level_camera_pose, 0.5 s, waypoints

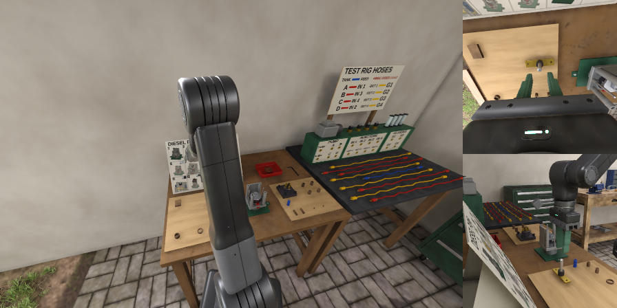R -86 576 568, 0 100 0, 97 0 25, 30. Base. Camera 700, 0 55 84, 100 0 0
R479644392500600500597500525030 B500500500

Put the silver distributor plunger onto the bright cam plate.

R479659392500600500597500525030
